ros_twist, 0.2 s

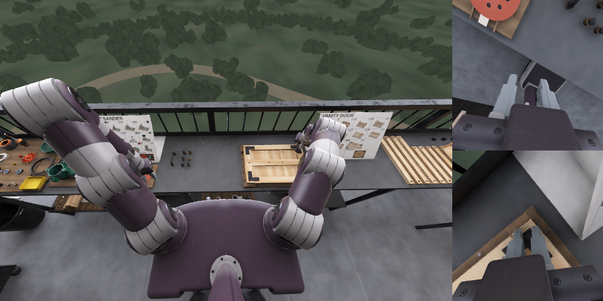R 551 -493 62, 29 -18 -94, -50 -86 1, 15. L 298 357 192, -1 0 -100, 34 -94 0, 34. Base. Camera 13 -2 870, 53 -1 -85, -3 -100 0

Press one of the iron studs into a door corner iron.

right_twist: {linear: {x: -0.001, y: 0.000, z: -0.014}, angular: {x: 0.00, y: 0.00, z: 0.00}}
right_gripper: {position: 0.000}
left_twist: {linear: {x: 0.000, y: 0.000, z: 0.000}, angular: {x: 0.00, y: 0.00, z: 0.00}}
left_gripper: {position: 0.034}
cmd_vel: {linear: {x: 0.000, y: 0.000}, angular: {z: 0.00}}
